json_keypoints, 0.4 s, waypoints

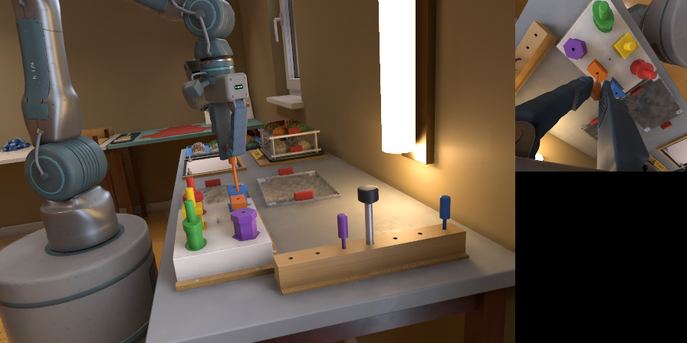R 353 -204 191, 0 1 -100, -36 93 1, 14. Base. Camera 197 -886 336, 28 92 -26, 94 -32 -11
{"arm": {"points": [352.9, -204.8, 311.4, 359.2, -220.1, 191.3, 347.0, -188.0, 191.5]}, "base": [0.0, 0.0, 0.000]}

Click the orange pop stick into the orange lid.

{"arm": {"points": [355.0, -205.9, 289.7, 356.4, -215.1, 169.7, 349.5, -196.4, 169.8]}}
